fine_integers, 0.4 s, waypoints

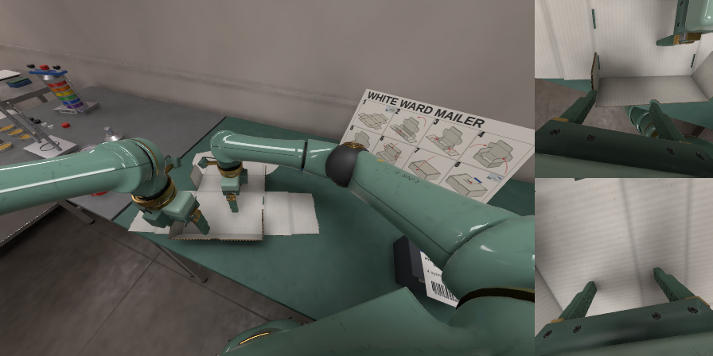R 519 -21 15, 0 0 -100, 96 -27 0, 100. L 397 112 101, -1 -8 -100, -51 -86 8, 91. Base. Head -16 48. Camera 143 -22 503, 64 -18 -74, -27 -96 0
51887,-2077,1485,-25025,-18991,-11,9985,39686,11162,10079,29512,-8062,196,9146,0,0,0,-2781,8379

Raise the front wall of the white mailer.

51797,-2158,572,-24958,-19081,107,10011,42287,10614,8583,29237,-8155,121,9196,-2,-2,-3,-2759,8376
